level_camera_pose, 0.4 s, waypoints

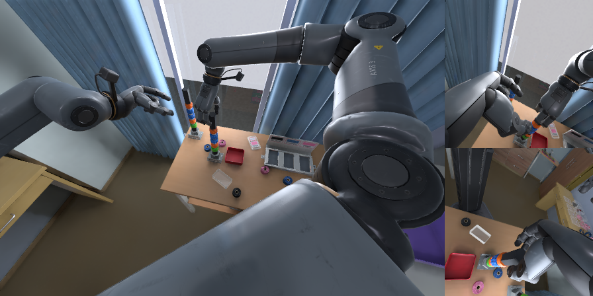R -42 435 447, 12 98 17, -60 21 -77, 42, tips 17 17 124, 26 76 125, 6 76 124, -13 40 67. L -175 312 370, 74 63 25, 39 -10 -91, 33, tips 17 -12 124, 27 -80 125, 6 -44 75, -13 -40 67. Base. Head -27 56. Camera 767, 0 83 56, 100 0 0
R490609362512598517440521423042t500500500i500500500m500500500r500500500 L456578342574563525539490409033t500500500i500500500m500500500r500500500 B500500500 E500500

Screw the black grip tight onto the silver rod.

R490609362495598520520521404043t499500500i500499500 L456578343573563525540489409034t501500500r500500499 E501500
